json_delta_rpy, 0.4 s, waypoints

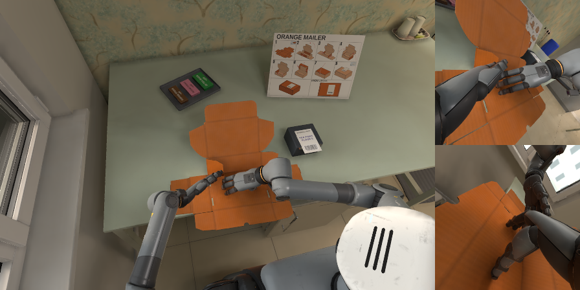R 441 51 1016, 22 2 -97, 10 99 5, 96, tips 17 -13 121, 29 102 125, 6 107 124, -18 106 121. L 410 141 1066, -45 -82 -36, -89 38 24, 28, tips 58 -103 74, 33 -143 96, 6 -153 102, -22 -145 97. Base. Camera 78 243 1938, 53 -14 -84, -23 -97 2

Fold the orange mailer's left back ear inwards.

{"right": {"position": {"x": 0.7, "y": -2.8, "z": -7.3}, "rotation": {"roll": -1.3, "pitch": 0.3, "yaw": -0.3}, "thumb": {"thumb_x": 0.2, "thumb_y": -2.6, "thumb_z": -1.8}, "index": {"index_x": -1.1, "index_y": -11.1, "index_z": 2.0}, "middle": {"middle_x": 0.0, "middle_y": -0.2, "middle_z": 0.0}, "ring": {"ring_x": 0.1, "ring_y": 0.5, "ring_z": 0.3}}, "left": {"position": {"x": 0.8, "y": 26.2, "z": 0.2}, "rotation": {"roll": 0.2, "pitch": 0.2, "yaw": 0.0}, "grip": 0.29, "thumb": {"thumb_x": -0.1, "thumb_y": -1.0, "thumb_z": 0.0}, "index": {"index_x": -0.2, "index_y": 0.8, "index_z": 0.5}, "middle": {"middle_x": 0.0, "middle_y": -0.1, "middle_z": -1.1}, "ring": {"ring_x": 0.3, "ring_y": 0.5, "ring_z": 0.4}}}
